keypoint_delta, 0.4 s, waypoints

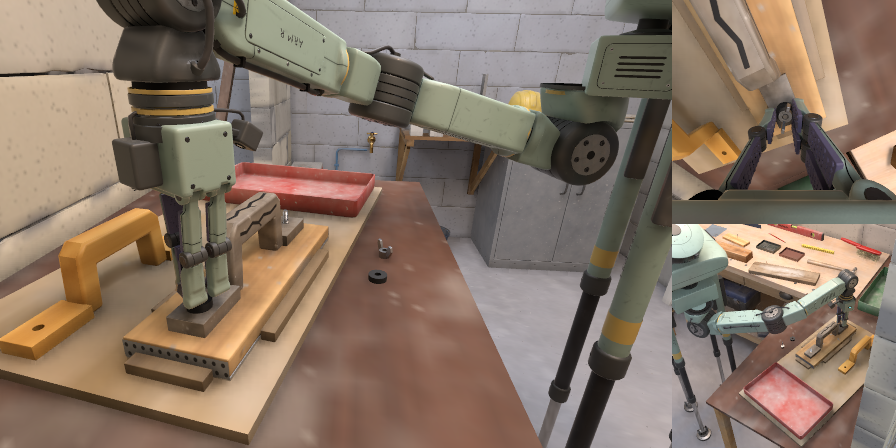R -131 194 333, 0 100 0, 79 0 -62, 20. Base. Camera 1169, 1 38 93, 100 -2 0

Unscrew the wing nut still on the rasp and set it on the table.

R500479500506500527494500472 B500500500
